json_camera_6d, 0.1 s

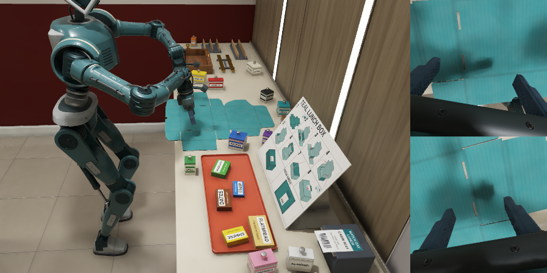R -56 -88 1510, 20 81 55, 7 55 -83, 73. L -95 -219 1689, 20 85 49, -22 52 -82, 110. Base. Camera 1678, 2 -83 -56
{"right": {"position": [-0.056, -0.088, 1.510], "rotation": [0.977, -0.208, -0.049, 0.075, 0.550, -0.832], "gripper": 0.073}, "left": {"position": [-0.095, -0.219, 1.689], "rotation": [0.955, -0.054, -0.292, -0.223, 0.521, -0.824], "gripper": 0.110}, "base": [0.000, 0.000, 0.000]}

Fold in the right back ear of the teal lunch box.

{"right": {"position": [-0.019, -0.063, 1.518], "rotation": [0.951, -0.290, -0.108, 0.074, 0.550, -0.832], "gripper": 0.033}, "left": {"position": [-0.075, -0.188, 1.687], "rotation": [0.878, -0.040, -0.476, -0.399, 0.486, -0.777], "gripper": 0.110}, "base": [0.000, 0.000, 0.000]}
